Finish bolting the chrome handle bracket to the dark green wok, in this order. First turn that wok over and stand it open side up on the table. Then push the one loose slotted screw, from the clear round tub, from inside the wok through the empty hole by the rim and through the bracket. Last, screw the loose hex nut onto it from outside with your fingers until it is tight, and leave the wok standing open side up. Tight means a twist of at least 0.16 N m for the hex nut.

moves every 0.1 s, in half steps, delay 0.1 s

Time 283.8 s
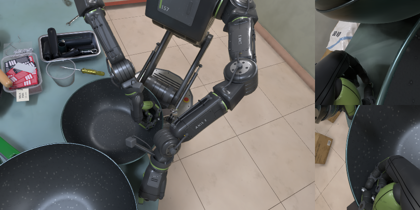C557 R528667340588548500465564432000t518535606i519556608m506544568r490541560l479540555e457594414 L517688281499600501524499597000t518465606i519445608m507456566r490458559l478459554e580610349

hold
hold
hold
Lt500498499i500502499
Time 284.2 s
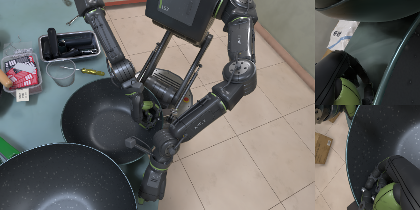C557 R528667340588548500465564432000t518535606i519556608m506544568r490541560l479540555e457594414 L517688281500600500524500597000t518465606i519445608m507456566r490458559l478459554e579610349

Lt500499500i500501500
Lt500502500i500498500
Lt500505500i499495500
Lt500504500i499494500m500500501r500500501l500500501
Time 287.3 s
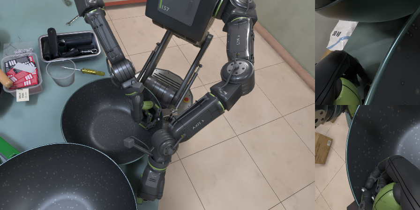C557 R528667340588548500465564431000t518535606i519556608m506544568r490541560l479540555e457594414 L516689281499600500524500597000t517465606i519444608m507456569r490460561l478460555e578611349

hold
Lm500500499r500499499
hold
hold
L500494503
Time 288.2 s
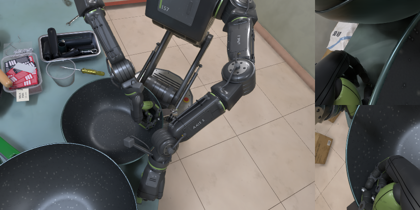C557 R528667340588548500465564432000t518535606i519556608m506544568r490541560l479540555e457594414 L516688281500600500524500597000t517465606i519445607m507456566r490459559l478459554e579610349

hold
hold
hold
L500494503496502508500
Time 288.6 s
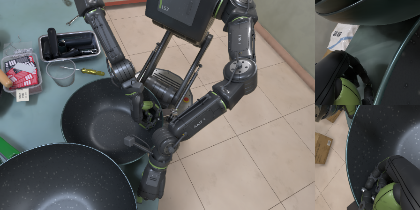C557 R528667340588548500465564432000t518535606i519556608m506544568r490541560l479540555e457594414 L516687281500600500524500597000t517465606i519445607m507456566r490459559l478459554e579609349

L501490504492504516500
L504486505488506521500
L503484508488510527500
L502486509487510530500
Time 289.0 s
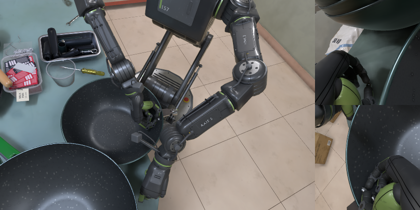C557 R528667340588548500465564431000t518535606i519556608m506544568r490541560l479540555e457594414 L516685281487599494527509596000t517465606i519445607m507456566r490459559l478459554e586608348

L502486509487510530500
L502486509486512531500
L502486509486510531500
L500486507486510531500t501497498i500503499
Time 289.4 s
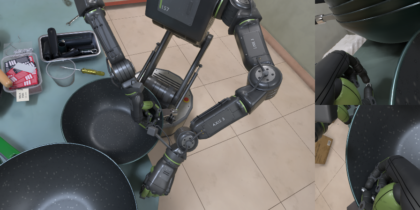C557 R528667340588548500465564432000t518535606i519556608m506544568r490541560l479540555e457594414 L515682282463592487531525592000t517465606i519445607m507456566r490459559l478459554e599612348

L499486506486512531500
L500486507486512531500
L500484507486510531500
L499484506484510532500
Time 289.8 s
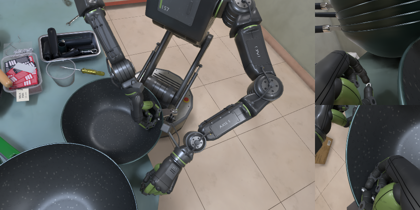C557 R528667340588548500465564432000t518535606i519556608m506544568r490541560l479540555e457594414 L514678283442579482530542586000t518465606i519445608m507456566r490459559l478459554e610626352

L501486504483510530500
L502488506484510529500
L503486508486510531500
L504486512486510531500
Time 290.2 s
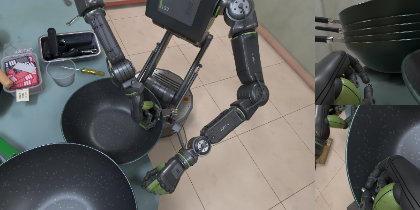C557 R528667340588548500465564432000t518535606i519556608m506544568r490541560l479540555e457594414 L514675284424562480525557578000t518465606i519445608m507456566r490459559l478459554e613645361

L505484514486508531500e463574551
L505482514486508531500e457562543
L505484514486510531500e456544531
L502482513484510532500t500497499e454528519
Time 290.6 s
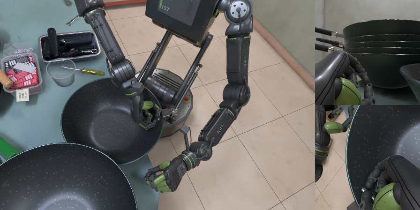C557 R528668340588548500465564432000t518535606i519556608m506544568r490541560l479540555e457594414 L516671287411540481516569570000t518465606i519445608m507456566r490459559l478459554e607661372

L502482513486508531500i500502499m500500501e458518511
L503484510488508524500r500500501e464510505
L502488509492506519500e472502499
L500490507496504511500t500498499m500500501l501501501e483498498
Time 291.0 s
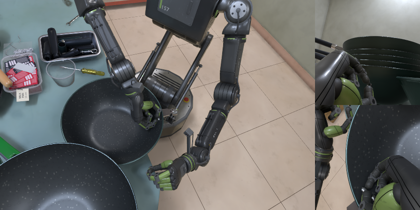C557 R528667340588548500465564432000t518535606i519556608m506544568r490541560l479540555e457594414 L516668289403520484505578563000t518465606i519444608m507456567r490459560l478459554e599666375

Le493498498
hold
hold
L509500518496502508500
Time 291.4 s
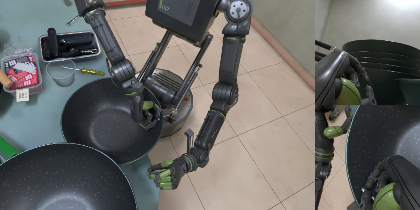C557 R528667340588548500465564432000t518535606i519556608m506544568r490541560l479540555e457594414 L516667289403516485504579562000t518465606i519444608m507456568r490459560l479460555e597665375

L521502537491504514500
L529506556490506520500
L535506566489510526500
L537510572486510528500
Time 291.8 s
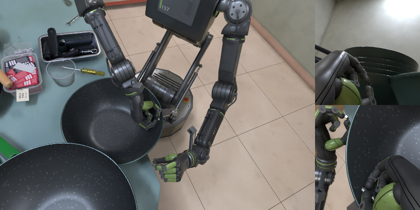C557 R528667340588548500465564432000t518535606i519556608m506544568r490541560l479540555e457594414 L522668298401504487496582557000t518465606i519444608m507456568r490459560l479460555e599669380

L535510573484510529500
L528508577484510529500
L521508582486512531500
L517508582487512530500t500497499i501503498
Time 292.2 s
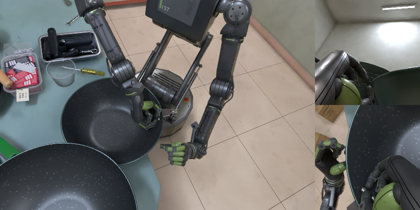C557 R528667340588548500465564432000t518535606i519556608m506544568r490541560l479540555e457594414 L529670314402481495481585549000t518465606i519444608m507456568r490459560l479460555e600675388

L510506580487512530500i501504498r500500499l500499499
L504502575492514529500m500500499
L501500567496514528500
L500498553500512523500
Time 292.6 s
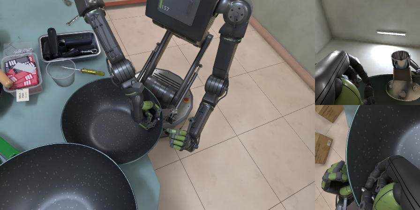C557 R528667340588548500465564432000t518535606i519556608m506544568r490541560l479540555e457594414 L532670331409460506467583545000t518465607i519445608m507456567r490459560l479459554e596678395

L498494537500510517500
L497494520500506510500
L499496508500504503500
L500498503
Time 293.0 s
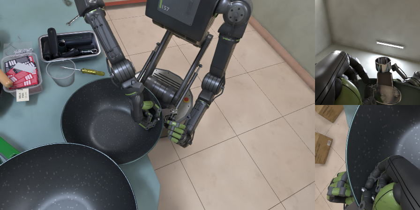C557 R528667340588548500465564432000t518535606i519556608m506544568r490541560l479540555e457594414 L532670338414450510460578548000t518465607i519445608m507456567r490459560l479459554e594680399

hold
hold
L498498501507504500500
L498498501516508501500
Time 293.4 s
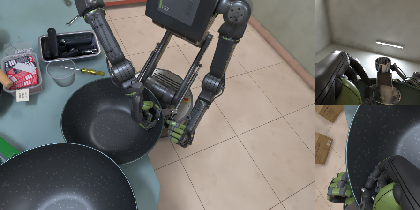C557 R528667340588548500465564432000t518535606i519556608m506544568r490541560l479540555e457594414 L532670338414450511461578549000t518465607i519445608m507456567r490459560l479459554e594680399

Re494510502 L498500501521512502500
R500498503 L498500501526516501500
L498500501528516501500
R502498503 L498500504530516503500
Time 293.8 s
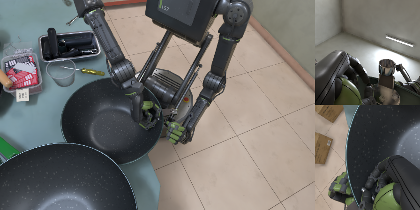C557 R528667340588548500465564432000t518535606i519556608m506544568r490541560l479540555e456595414 L532670338415448511467568566000t518465607i519445608m507456567r490459560l479459554e596681402

L498500504530518503500
L498500501530518500500
L498500501530516500500
L498500501530516503500
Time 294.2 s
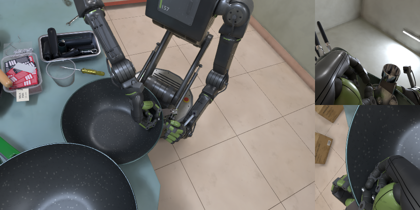C557 R528668340588548500465564432000t518535606i519556608m506544568r490541560l479540555e456595414 L532670338417445510476550583000t518465607i519445608m507456567r490459560l479459554e601682407

L500500503530518503500e520502523
L500500503530518500500
L500498503530516500500
L498498504528516501500i500502499
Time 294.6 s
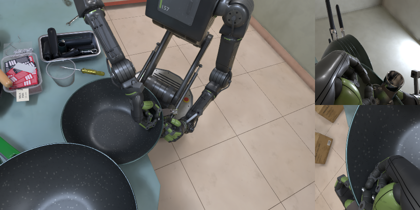C557 R528668340588548500465564432000t518535606i519556608m506544568r490541560l479540555e456595414 L532671338419442507488529595000t518465607i519445608m507456567r490459560l479459554e607682412

L498500504528516501500
L498500501528516501500
L498500501524514502500
L500498503518510501500
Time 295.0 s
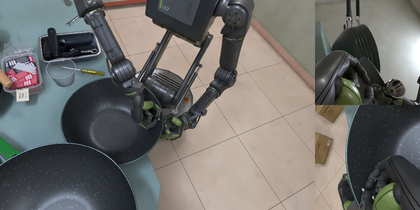C557 R528667340588548500465564432000t518535606i519556608m506544568r490541560l479540555e456595414 L531671338420440504500507600000t518465607i519445608m507456567r490459560l479459554e613681414

L500498503
L500498503502502499500
Lm500500501
Lr500500501l500501501
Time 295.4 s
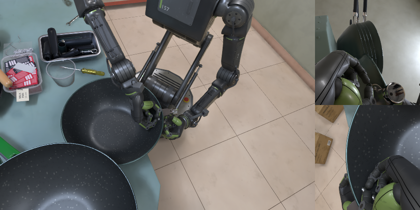C557 R528667340588548500465564432000t518535606i519556608m506544568r490541560l479540555e456595414 L531671338421439503504501600000t518465607i519445608m507456567r490459560l479459554e616681414

hold
hold
R502498503
hold
R502500503
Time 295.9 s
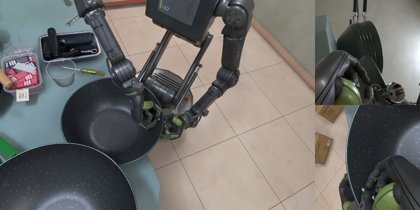C557 R529668340588548500465564432000t518535606i519556608m506544568r490541560l479540555e456595414 L531671338420439504504501600000t518465607i519445608m507457568r490459560l478460555e616681414

hold
hold
hold
L500496503506498501500
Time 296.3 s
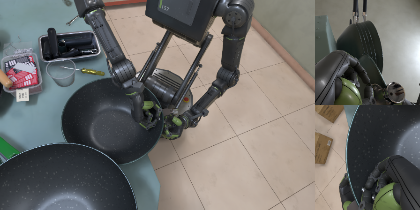C557 R529668340588548500465564431000t518535606i519556608m506544568r490541560l479540555e456595414 L531671338420439504503501600000t518465607i519445608m507457568r490459560l478460555e616681414

L498494504514496502500
L495492506517494502500
Rt500502500i500497499 L492492506518494501500
L492492506517496502500
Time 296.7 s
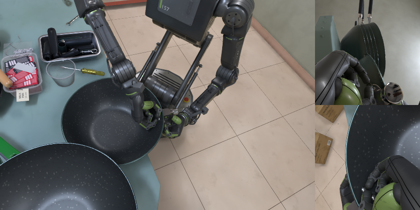C557 R529668340588548500465564432000t518535606i519556608m506544568r490541560l479540555e456595414 L531671338421439496501493600000t518465607i519445608m507457568r490459560l478460555e615681418

L494492505514500502500
L494492502511500502500
L496496501507500502500
L497496502
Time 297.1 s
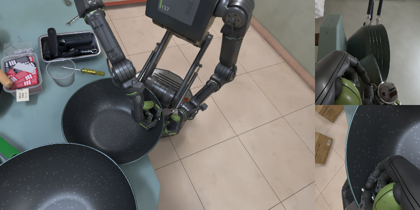C557 R529668340588548500465564432000t518535606i519556608m506544568r490541560l479540555e456595414 L529669338422439488500482598000t518465607i519445608m507457568r490459560l478460555e615682423

L498496501500502500500
hold
hold
R500496503 L500500503
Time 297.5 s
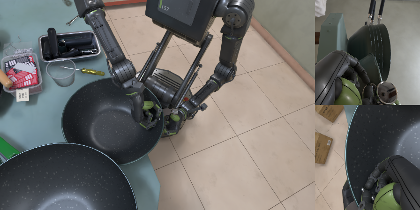C557 R529668340588548500465564432000t518535606i519556608m506544568r490541560l479540555e456595414 L529669338422438488500480598000t518465606i519445608m507457568r490459560l478460555e615682423

R498496501t500501500i500499500 L502500503
Rt500499500i500501500
R498496501t500496501i499504500
Rt500496500
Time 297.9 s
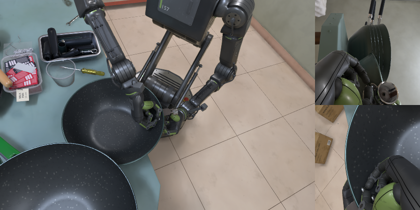C557 R529668340588548500465564432000t518535607i519556609m506544568r490541560l479540555e456595414 L529669338422438488501480598000t518465606i519445608m507457568r490459560l478460555e615682423

R499494498t500499500i500504500m500500502r500500502l500500502 L500498503
R500494497l500499502
R503496498m500500502l500499503
R503496500m500500505r500500502
